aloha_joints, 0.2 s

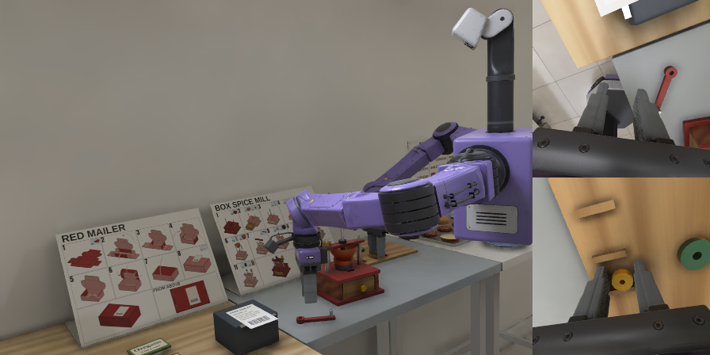R joints 103 49 49 102 74 68 -29, 484 -253 26, 0 0 -100, 87 -49 0, 33. L joints 85 86 84 118 -66 -97 -81, 414 378 113, 0 0 -100, 60 -80 0, 34. Torso joints 830. Base. Camera -137 1360 568, 55 -82 -15, -84 -54 -7
[1.489, 1.495, 1.466, 2.063, -1.156, -1.687, -1.414, 0.36, 1.796, 0.849, 0.851, 1.781, 1.286, 1.183, -0.510, 0.35, 0.830, 0.000, 0.000, 0.000]

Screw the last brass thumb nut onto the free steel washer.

[1.489, 1.495, 1.466, 2.064, -1.156, -1.687, -1.413, 0.36, 1.796, 0.850, 0.851, 1.782, 1.285, 1.183, -0.510, 0.00, 0.830, 0.000, 0.000, 0.000]
